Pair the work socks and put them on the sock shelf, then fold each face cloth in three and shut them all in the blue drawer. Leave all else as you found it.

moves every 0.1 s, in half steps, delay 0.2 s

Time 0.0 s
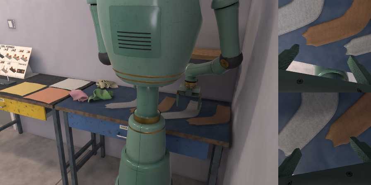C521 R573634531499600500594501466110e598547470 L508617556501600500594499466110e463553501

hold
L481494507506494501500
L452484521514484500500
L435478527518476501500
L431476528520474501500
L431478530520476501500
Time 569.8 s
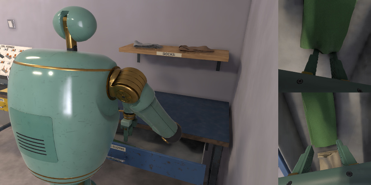C521 R487669499495600501536501593051e537624445 L435688521499600500458499409026e364622517

L501502504500500500504
hold
L502502502500500500504
L501502504
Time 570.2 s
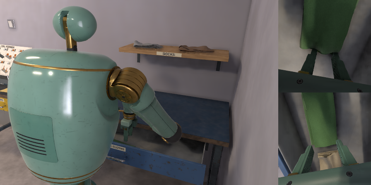C521 R487669499495600501536501593051e537624445 L435689521499600499458499409033e364622517

L499502504500500500504
L499502504
L499502504500500500504
L501502504
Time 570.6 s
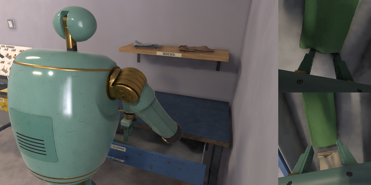C521 R487669499495600501536501593051e537624445 L436689522499600499458499409041e365622517

L499502504500500500504
L500502502
L500502502
L500502502
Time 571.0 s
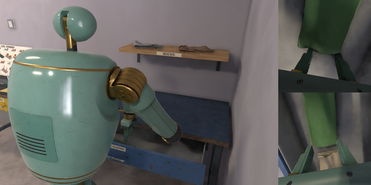C521 R487669499495600501536501593051e537624445 L436689523500600499458499409048e365622518

hold
hold
L498496500
L496492499
L496492499
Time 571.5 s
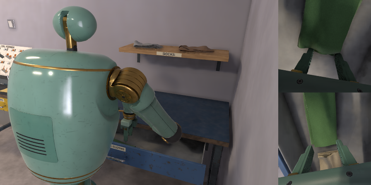C521 R487669499495600501536501593051e537624445 L436689523500600499458499409048e365622518

L498488500500500500503
L498476498500498500500
L499464496500496500500
L499458496498494498500
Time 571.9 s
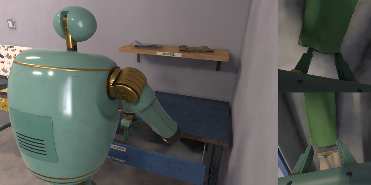C521 R487669499495600501536501593051e537624445 L435687523500600499458499409051e364621518

L501458494498494498500
L509456491498496498500
L517450492498498498500
L522448491499498496500
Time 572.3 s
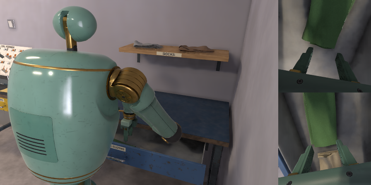C521 R487669499495600501536501593051e537624445 L435678522501600499462499408051e363618521

L520452491
L511472494498500498500
L505490497
hold
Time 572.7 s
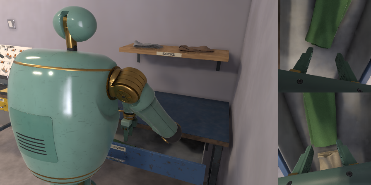C521 R487669499495600501536501593051e537624445 L439667520504600498463500407051e365615525

L500500500
R500498500 L500500500
R500488500e513474510 L498490500e499480506
R500472500e524444518 L498474500e498452512
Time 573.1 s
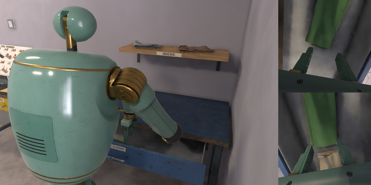C521 R487669499495600501536501593051e537624445 L440666520504600498463499407051e366615525

R500458500e524424518 L500458500e500432514
R500450498e522420515 L500448498e502426512
R500448498500500500500e516424512 L498450498e501430510
R500454500e509434507 L498456500500500500500e499438504
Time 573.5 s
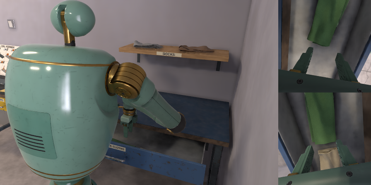C521 R487661500496600501536500593051e541614448 L440659520504600498463500407051e366606527

R500458500e505438505 L500458500e500442502
R500462498e505438505 L500460500e502444500
R498466498e503440505 L500464500e502444500
R498474500e500444502 L498476498e501450496
